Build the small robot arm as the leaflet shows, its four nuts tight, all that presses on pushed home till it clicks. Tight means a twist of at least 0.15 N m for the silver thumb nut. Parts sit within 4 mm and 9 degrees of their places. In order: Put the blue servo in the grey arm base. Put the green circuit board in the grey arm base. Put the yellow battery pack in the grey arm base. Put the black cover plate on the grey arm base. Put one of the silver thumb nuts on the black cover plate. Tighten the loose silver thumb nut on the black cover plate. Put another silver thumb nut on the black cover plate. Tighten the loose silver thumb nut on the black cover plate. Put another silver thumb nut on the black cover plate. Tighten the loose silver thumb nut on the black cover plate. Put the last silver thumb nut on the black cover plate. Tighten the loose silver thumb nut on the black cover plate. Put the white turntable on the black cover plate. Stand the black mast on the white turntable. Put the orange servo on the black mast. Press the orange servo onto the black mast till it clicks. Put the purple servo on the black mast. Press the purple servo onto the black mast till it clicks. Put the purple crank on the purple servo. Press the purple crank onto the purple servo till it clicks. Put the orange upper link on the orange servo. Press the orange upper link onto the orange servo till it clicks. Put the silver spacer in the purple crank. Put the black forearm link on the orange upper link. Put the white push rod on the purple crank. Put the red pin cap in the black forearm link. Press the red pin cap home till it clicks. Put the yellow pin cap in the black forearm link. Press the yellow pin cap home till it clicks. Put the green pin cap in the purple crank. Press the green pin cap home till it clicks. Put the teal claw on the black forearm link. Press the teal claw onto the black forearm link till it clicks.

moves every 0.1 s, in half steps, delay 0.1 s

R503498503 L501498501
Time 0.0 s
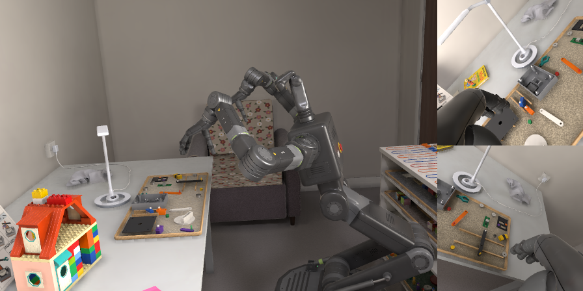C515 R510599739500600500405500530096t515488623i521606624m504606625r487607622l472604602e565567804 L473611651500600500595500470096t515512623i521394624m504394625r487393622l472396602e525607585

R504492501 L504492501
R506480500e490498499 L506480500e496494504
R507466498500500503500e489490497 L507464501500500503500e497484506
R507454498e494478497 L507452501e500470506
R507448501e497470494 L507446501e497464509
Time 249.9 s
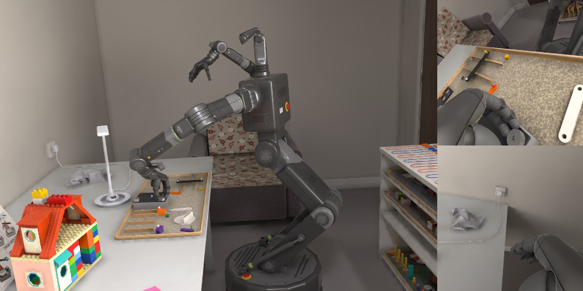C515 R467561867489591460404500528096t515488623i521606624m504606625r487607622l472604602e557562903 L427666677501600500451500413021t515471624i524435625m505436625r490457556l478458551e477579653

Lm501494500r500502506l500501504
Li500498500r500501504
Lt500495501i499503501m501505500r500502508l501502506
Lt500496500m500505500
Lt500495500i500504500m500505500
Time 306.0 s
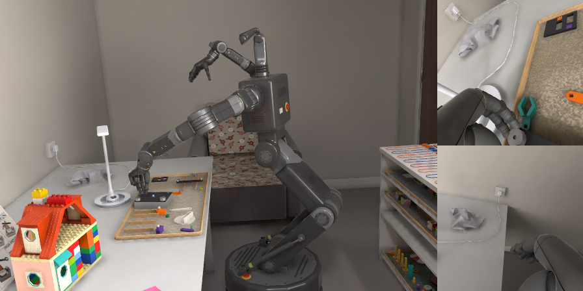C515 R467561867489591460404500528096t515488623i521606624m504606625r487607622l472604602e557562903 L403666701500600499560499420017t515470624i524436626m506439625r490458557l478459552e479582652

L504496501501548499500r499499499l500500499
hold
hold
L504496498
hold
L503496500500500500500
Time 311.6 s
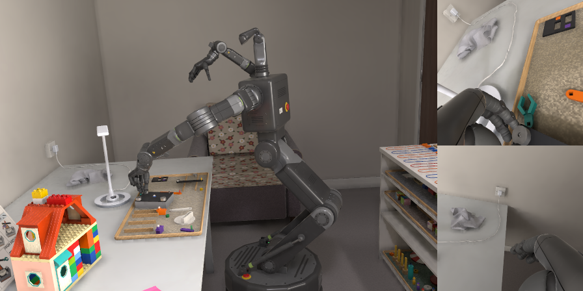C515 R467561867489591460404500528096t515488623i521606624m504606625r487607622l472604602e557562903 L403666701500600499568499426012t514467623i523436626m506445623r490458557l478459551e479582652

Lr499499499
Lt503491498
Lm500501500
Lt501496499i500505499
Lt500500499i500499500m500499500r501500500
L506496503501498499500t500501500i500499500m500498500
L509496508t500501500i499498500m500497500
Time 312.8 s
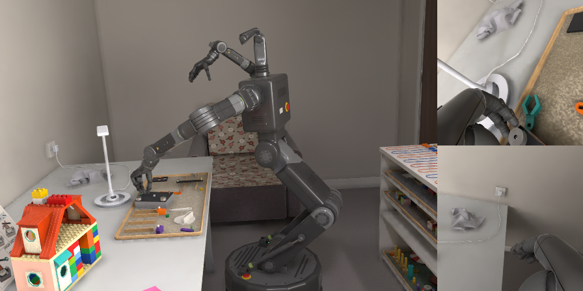C515 R467561867489591460404500528096t515488623i521606624m504606625r487607622l472604602e556562903 L405666701501600500582499442023t513473623i524431626m506439623r490458556l478458551e481580650

L499496501500472503500t500501501m500496501r500501503l501501505
Li500501500m500501501r500500502l500501504
Lm500503500r500500502l501501504
Lt500499500l500500502
Lt500495500i500506500m500504500r500500503l500500501
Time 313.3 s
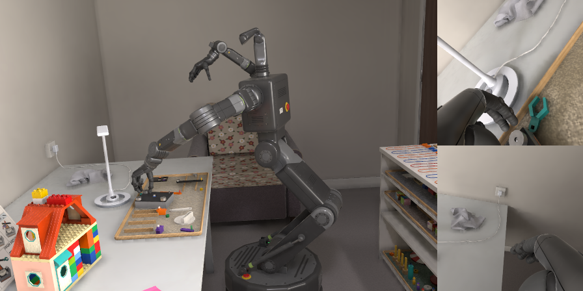C515 R467561867489591460404500528096t515488623i521606624m504606625r487607622l472604602e557562903 L405666702499600500592501460035t515478624i524429626m506428625r490460563l479461559e482580650

Lm500505500l500500501
Lt500495500i500506500m500505500
Lt500496500i500506500m500505500
Lt500501500i500506500m500505500
Lt500501500i500506500m500505500
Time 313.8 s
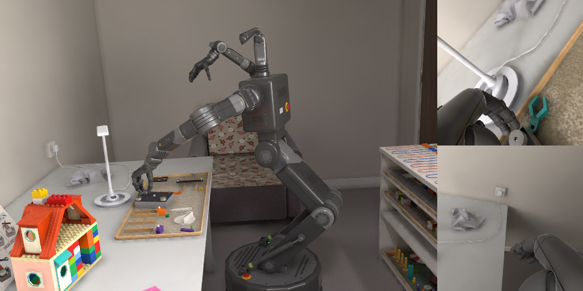C515 R467561867489591460404500528096t515488623i521606624m504606625r487607622l472604602e556562903 L405666702499600500592500460022t515473625i524437626m506435625r490460566l478461560e482580650

Li500501499m500505500
Lm500505500
Lm500505500
Lm500505500
Lt501493499i499503500m500502499
Lt501484496i498507498m500506496r500500498l501499498
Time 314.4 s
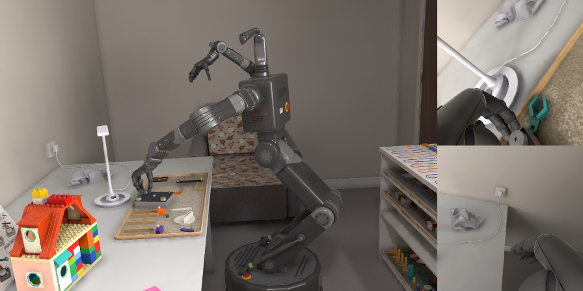C515 R467561867489591460404500528096t515488623i521606624m504606625r487607622l472604602e556562903 L404666702499600500592501460019t515474625i524438625m506442626r490460566l478461560e482580650

Lt502475492i498512496m499510494r500500497
Lt502477493l501500497
Lt502481494i499510496m500508496r500500497l500500497
Lm501506497r500500497
Lr500500497l500500498
Lt502479493i497512496m500508496r500500497l500499498
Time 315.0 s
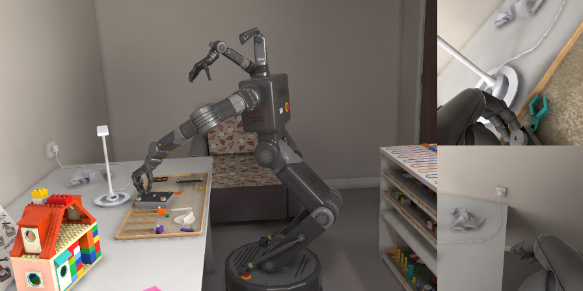C515 R467560867489591460404500528096t515488623i521606624m504606625r487607622l472604602e556562903 L405666701499600500592500460015t515471624i524438625m506444624r490460561l479460556e482580650

Lt502476492i497513496m499509496l500499498
Lt503474490i497515495m499510495r500499497l500499498
L503498503500506500500l500499498
L501498501500512500500l500499498
L501498501501516499500r499499499
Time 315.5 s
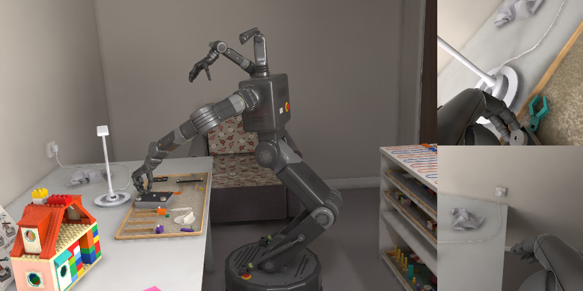C515 R467560867489591460404500528096t515488623i521606624m504606625r487607622l472604602e556562903 L405666701499600500591501459015t515471624i524438625m506444624r491459557l478459552e482580650

L501498501500518500500t503478492i498514495m500509496
L501498501500518500500t502483495i498511496m500506497r499499499
L501498501499518499500t502481494i498512496m499507497r500498499
L503498503499516499500t503478493i497513495m499508496
L501498501500516500500t503480494m500507497
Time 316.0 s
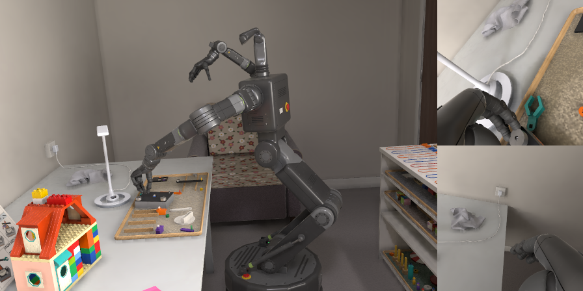C515 R467561867489591460404500528096t515488623i521606624m504606625r487607622l472604602e557562903 L404666702500600500584500446015t515471624i524438625m506443624r490458556l478458551e481580650

L501498501500516500500t503482494i498511496m500506497
L501498501500518500500
L501498501500518500500
L503498500500518500500i498512496m500506498
L503498500500516500500
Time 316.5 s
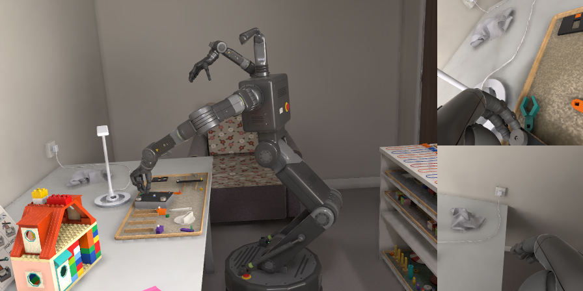C515 R467561867489591460404500528096t515488623i521606624m504606625r487607622l472604602e556562903 L404666702500600500575500434015t515471624i524438625m506444624r490457556l478458551e481581651

L503498500500516500500
L503498500499518499500t503480493i497514495m500507496
L503498500499518499500t503477492i497515495m500509496
L503498500500516500500t503475491i496516494m499510495
L503498500500516500500
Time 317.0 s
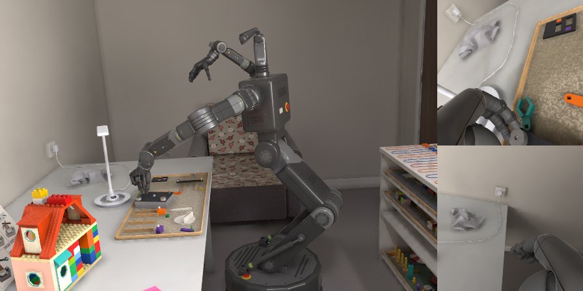C515 R467561867489591460404500528096t515488623i521606624m504606625r487607622l472604602e557562903 L404666702500600500564500423015t515470624i525438625m506443625r490457556l478458551e479581652

L503498500500518500500i497517494
L503498500499518501500t503482494i498514495m500506497
L501498499499516501500
L503496500499516499500t503479493i497515494m501507497
L503496500499516499500t503476492i497517494m500508497
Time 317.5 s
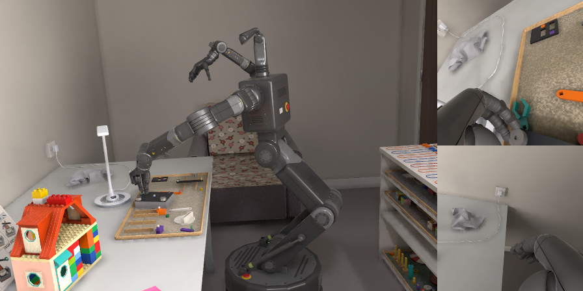C515 R467561867489591460404500528096t515488623i521606624m504606625r487607622l472604602e557562903 L404666702499600500553501415014t515470624i524437625m505444625r490457556l478458551e478583653

L503496500500518500500t503475491i497518493m500509496
L503498500500518500500
L503498500500516500500
L503498500500510500500t502479493i498516494m500507497
Lt502477491i498517493m500508496
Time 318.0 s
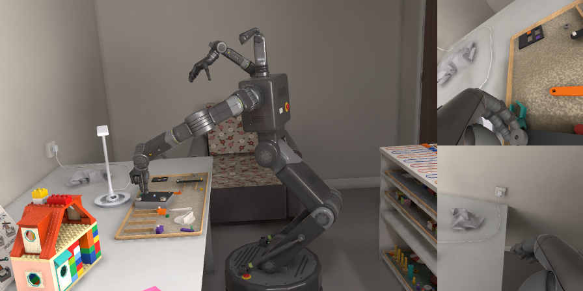C515 R467561867489591460404500528096t515488623i521606624m504606625r487607622l472604602e556562903 L404666702499600500539500408014t515470624i523437625m506444625r490457556l478458551e476584654

Lt502476491i497518493
hold
hold
L504498498499500499500t501487496i499509497m500504498
L504498498497498497500t501500500i501500500m500501500
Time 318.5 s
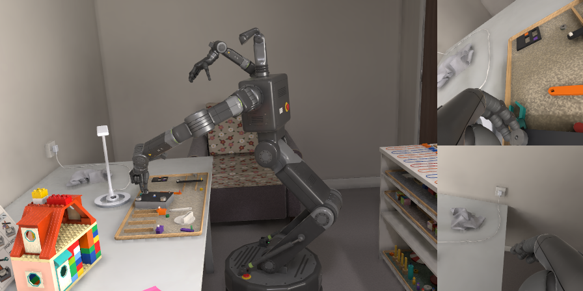C515 R467561867489591460404500528096t515488623i521606624m504606625r487607622l472604602e556562903 L404666702499600500537501407014t515470624i523437625m506444625r490457556l478458551e476584654

L507498498t500501500i501499500m500499500
L510498501499494499500t500502500i500499500m500499500
L508500500500470500500t500502500i500499500m500498500
L508500500499444499500t500503500i500498500
L507500498499436499500t500508500i500492499m500487499r500502504l501502502
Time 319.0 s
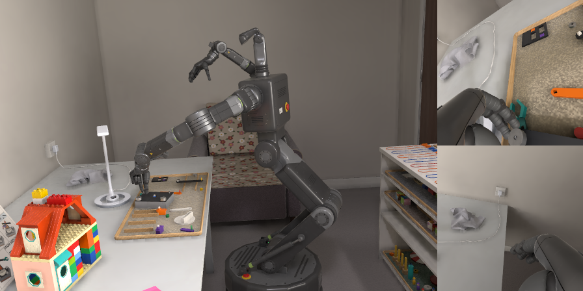C515 R467561867489591460404500528096t515488623i521606624m504606625r487607622l472604602e556562903 L405666702500600499545499411020t515472624i524435626m506440626r490457556l478458551e477583653

L506498500500440500500t500505501i499492500m500487499l501503503
L503498503501446501500t500503500i500496500m500488498r500502507l500502505
L500496503501450501500m500497500r500500504
L500498503503450500500t501500500i500502500m500502501r500500504l500500503
L500498503500450500500
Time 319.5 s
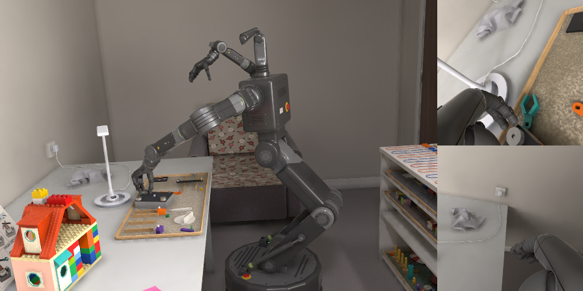C515 R467561867489591460404500528096t515488623i521606624m504606625r487607622l472604602e556562903 L406666702501600500585499447036t514478624i524428625m506426625r490459563l478461556e482580650

L501498501500448500500r500500502l501500502
L499498501500442500500r500500502
L499498501500430500500l500500502
L499498501500418500500r500501501l500500501e474510516
L499498501501412501500
